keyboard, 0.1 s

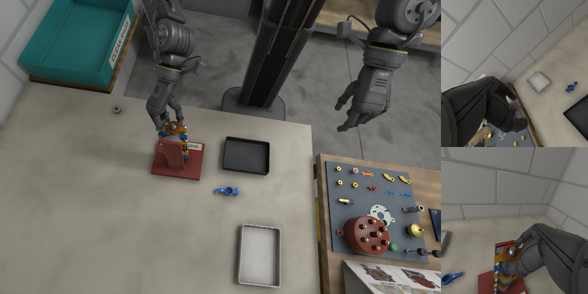R -64 515 268, 34 87 -37, -73 0 -68, 14, tips 13 20 104, 13 57 105, 5 37 61, -8 34 54, -18 33 49. L 297 388 247, 0 100 0, 11 0 99, 26, tips 12 -13 105, 13 -65 105, 5 -37 62, -9 -34 56, -18 -33 50. Base. Camera 748, 10 91 39, 99 -11 0

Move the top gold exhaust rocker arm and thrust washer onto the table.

R> x14 thumb 0 1 0 index 0 -1 0 ring 0 0 -1
